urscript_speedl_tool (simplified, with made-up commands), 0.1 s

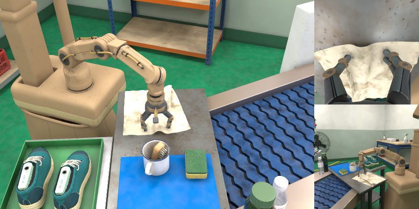R -30 851 866, -1 100 0, -100 -1 -3, 70, tips 0 -41 122, 10 41 123, -10 44 123. Camera 1586, -2 65 76, 100 3 0

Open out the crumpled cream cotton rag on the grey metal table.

speedl(in_tool([-0.024, -0.004, -0.131, 0.00, 0.00, 0.00]), a=5)
rq_move(93)
set_thumb([0.000, 0.000, 0.000])
set_index([0.000, 0.000, 0.000])
set_middle([0.000, 0.000, 0.000])
